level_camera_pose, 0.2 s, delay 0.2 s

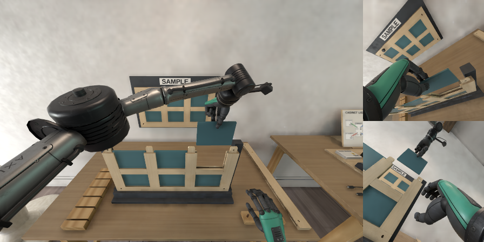R 277 518 282, -12 26 96, -7 -97 25, 51, tips 15 13 125, 21 80 125, 4 80 125, -13 80 122, -27 82 109. L 145 248 431, -3 100 3, 11 3 -99, 2, tips 15 -37 125, 25 -53 126, 6 -55 125, -10 -43 56, -22 -42 51. Base. Head 0 28. Camera 1491, 0 48 88, 100 0 0
R569630320488526596493403525051t500500500i500500500m500500500r500500500l500500500 L536562358497600503511503401002t500500500i500500500m500500500r500500500l500500500 B500500500 E500500

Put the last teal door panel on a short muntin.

R569630320488526596493403525052t500500499 L536568358496600502511503401000t503490497i498507497m500502499r500501500l501501501
